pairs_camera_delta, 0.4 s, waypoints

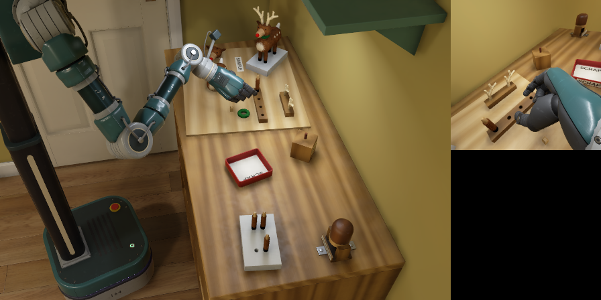R 75 -193 1460, 59 16 79, 60 57 -57, 20, tips 15 22 124, 15 71 125, 6 44 74, -10 40 66, -22 39 59. Base. Camera 1028, 0 -69 -72

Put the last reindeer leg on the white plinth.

position x=+5 y=-28 z=+51 rotation rx=+2.1 ry=-1.1 rz=-2.7 grip=-1 thumb thumb_x=+0 thumb_y=+0 thumb_z=+0 index index_x=+1 index_y=+0 index_z=+0 middle middle_x=+0 middle_y=+0 middle_z=+0 ring ring_x=+0 ring_y=+0 ring_z=-1 little little_x=+0 little_y=+0 little_z=+0
